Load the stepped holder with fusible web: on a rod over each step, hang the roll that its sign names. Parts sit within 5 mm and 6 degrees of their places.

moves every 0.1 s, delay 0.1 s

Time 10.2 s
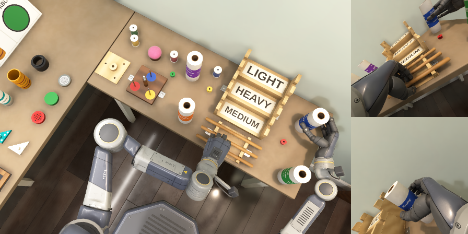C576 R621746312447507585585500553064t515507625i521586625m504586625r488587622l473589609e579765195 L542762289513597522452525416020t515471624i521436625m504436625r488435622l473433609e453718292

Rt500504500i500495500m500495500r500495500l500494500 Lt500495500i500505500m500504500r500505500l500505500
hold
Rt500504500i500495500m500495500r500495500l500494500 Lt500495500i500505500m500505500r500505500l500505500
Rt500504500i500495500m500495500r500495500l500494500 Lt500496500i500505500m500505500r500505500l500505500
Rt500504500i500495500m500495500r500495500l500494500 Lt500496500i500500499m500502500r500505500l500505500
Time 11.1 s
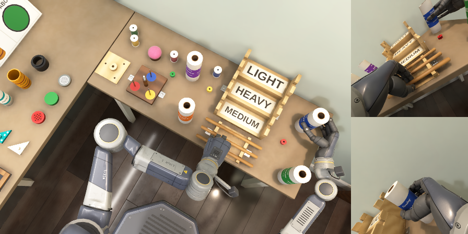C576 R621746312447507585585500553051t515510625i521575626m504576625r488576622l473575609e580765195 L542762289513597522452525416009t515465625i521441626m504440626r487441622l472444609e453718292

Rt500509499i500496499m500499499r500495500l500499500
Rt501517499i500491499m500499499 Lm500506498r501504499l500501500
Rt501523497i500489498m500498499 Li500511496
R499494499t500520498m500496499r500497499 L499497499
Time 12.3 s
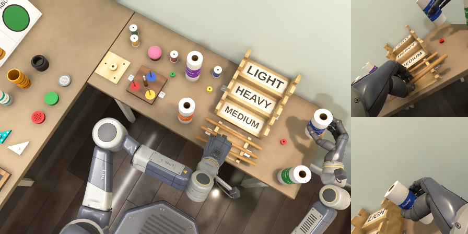C576 R619732306455530584584482552045t516513625i521573625m504573625r487573622l472570609e586761190 L542755289513597522452525416007t516464624i522442625m503442625r488444622l472446609e453715292

R486482489494502483500 L501474507
R484483489494502483500 L501473508500501501500t500483493e499486499
R482484490494503483500 L501473509e498485499
R481486490494503483500 L501472510e498487499
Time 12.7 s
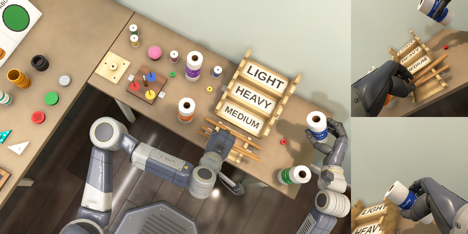C576 R614725301468548582579465551045t516513625i521573625m504573625r487572622l472570609e589758187 L543744292512597522451525416007t516464624i522442625m503442625r488444622l472446609e452710292

R481487490494503483500 L500473512500501500500e497489499
R480489490495503483500 L499474512e496489499
R478490491495503483500 L499474513499501500500
R477491491495504483500 L498474513
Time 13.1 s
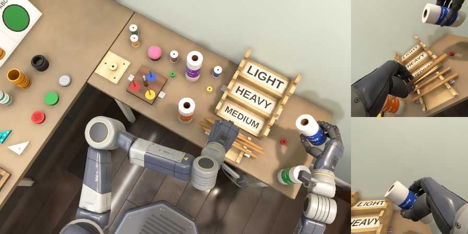C576 R607720297486561578570450551045t516513625i521573625m504573625r487572622l472570609e591756186 L543733297512597521450524417007t516464624i522442625m503442625r488444622l472446609e451704291

R477491492495504483500 L496475514500501500500
R477492492494503483500e505491503 L495475515500501501500
R478493491494503483500t499520497r501496499e506489503 L494476516499501501500t499483494m501506497
R479493490494504483500e504490505 L492479515499502500500
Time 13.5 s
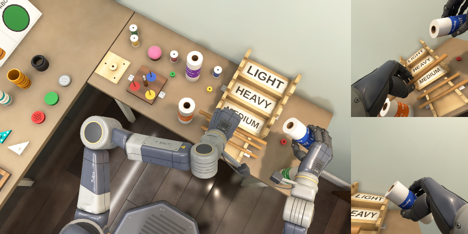C576 R598717293507568573559438552045t516513625i521573625m504573625r487572622l472570609e592754187 L542722303511597520448523417007t516463624i522442625m503442625r488444622l472446609e449700291

R478493491495503483500e503490506 L492482514500502500500
R478493491495503483500 L493485512500501501500
R479494491494503484500 L494488509
R482493492495503486500 L496492505
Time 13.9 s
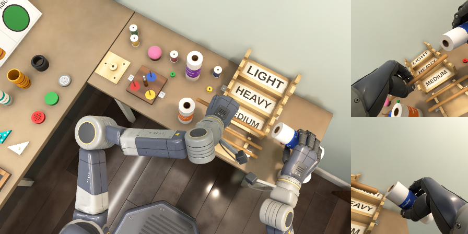C576 R590714289529569567544428554045t515513625i521573625m504573625r488572622l472570609e594750189 L539714309510598518446521418007t516464624i522442625m504442625r488444622l472446609e447698291

R487494494496502489500 L498497502
R491496496497501494500
hold
R499499499500500499500
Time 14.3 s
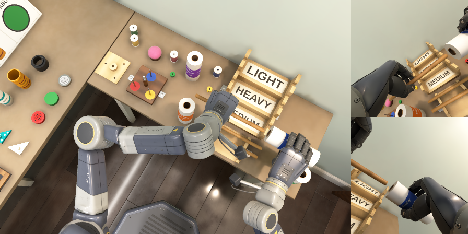C576 R584712286543567561534426557045t515513625i521573625m504573625r488572622l472570609e595746192 L538712311510598518446521418007t516464624i522442625m504442625r488444622l472446609e446697290

hold
hold
R498498500499500499500 L501497498501500501500
R496496501499499499500 L502496497501500503500
